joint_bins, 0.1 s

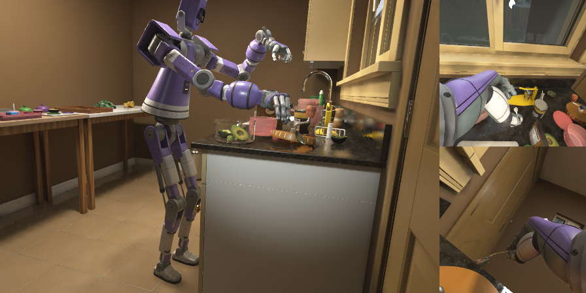R joints 66 7 -27 35 -59 -69 96, 690 -366 1013, 38 -61 -69, 30 -63 72, 0, tips 14 39 124, 21 49 125, 4 48 124, -12 50 121. L joints 66 59 -15 114 71 -87 68, 486 252 1273, 20 -58 -79, -94 -33 0, 44, tips 15 -17 124, 24 -77 126, 6 -76 125, -10 -40 66. Torso joints 517. Base. Camera 927 -1337 1099, -44 88 -19, 89 45 4

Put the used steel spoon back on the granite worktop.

129 126 129 122 128 126 137 0 128 128 128 128 128 128 128 128 128 128 128 128 128 128 128 128 128 128 128 116 128 128 128 128 128 128 128 128 128 128 128 128 128 128 128 128
